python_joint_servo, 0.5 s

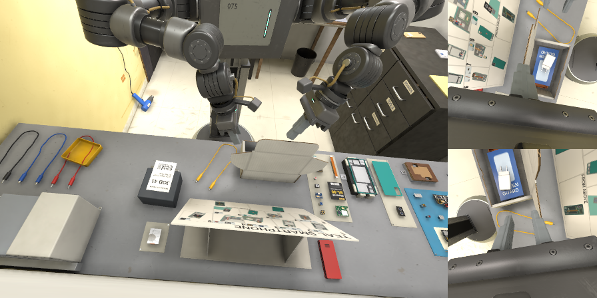R joints 107 26 -98 100 -64 13 -89, 553 -85 1077, 10 35 -93, 98 -21 3, 30. L joints 117 17 -109 84 -55 28 -115, 609 54 1149, 13 -40 -91, -96 16 -21, 0. Torso joints 765. Base. Camera 929 -205 1584, -54 12 -83, 11 99 7
right.servo_j([1.860, 0.446, -1.717, 1.754, -1.118, 0.229, -1.550])
right.gripper.move(0.030)
left.servo_j([2.049, 0.305, -1.901, 1.473, -0.954, 0.480, -2.003])
left.gripper.move(0.000)
torso.move(0.765)
base.move(0.000, 0.000, 0.000)

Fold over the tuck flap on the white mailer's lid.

right.servo_j([1.827, 0.440, -1.764, 1.625, -1.101, 0.262, -1.713])
left.servo_j([2.049, 0.304, -1.902, 1.470, -0.955, 0.482, -2.005])
